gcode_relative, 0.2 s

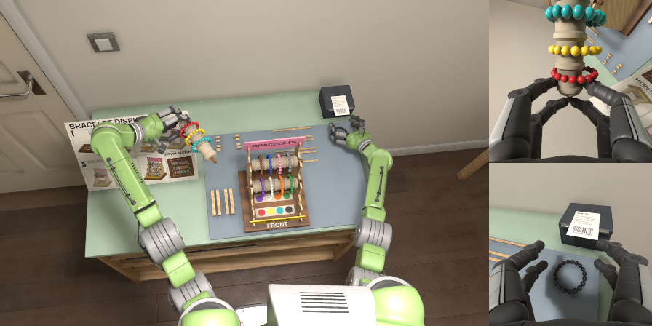R 795 -356 74, 86 24 -45, 27 -96 0, 79, tips 18 -47 147, 18 48 147, -18 47 147, -18 -47 147. L 698 245 379, 43 -75 -51, -25 44 -86, 29, tips 19 21 147, 18 -24 146, -18 -10 144, -18 8 144. Base. Camera 41 135 1474, 41 -6 -91, -12 -99 1

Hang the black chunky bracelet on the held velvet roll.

T1 G91 G1 X-0.2 Y-1.0 Z-2.1 A0.1 B0.1 C-0.2 S79.8
T2 G91 G1 X0.0 Y0.0 Z0.0 A0.0 B0.0 C0.0 S14.1
